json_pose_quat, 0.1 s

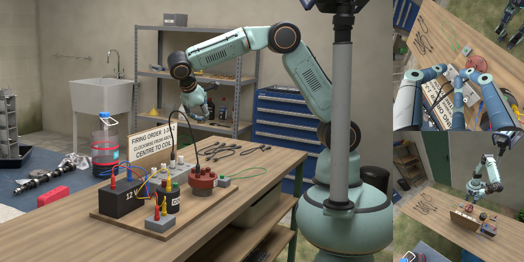R 457 107 1172, -4 -62 -79, -12 78 -61, 20, tips 0 -33 147, 9 5 147, -9 5 147. Base. Camera -287 1454 1491, 48 -84 -24, -86 -50 3
{"arm": {"position": [0.457, 0.107, 1.172], "rotation": [0.038, 0.051, -0.943, 0.325], "gripper": 0.020, "thumb": [0.000, -0.033, 0.147], "index": [0.009, 0.005, 0.147], "middle": [-0.009, 0.005, 0.147]}, "base": [0.000, 0.000, 0.000]}

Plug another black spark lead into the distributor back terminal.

{"arm": {"position": [0.465, 0.075, 1.177], "rotation": [0.031, -0.056, -0.953, 0.295], "index": [0.008, 0.005, 0.147]}}
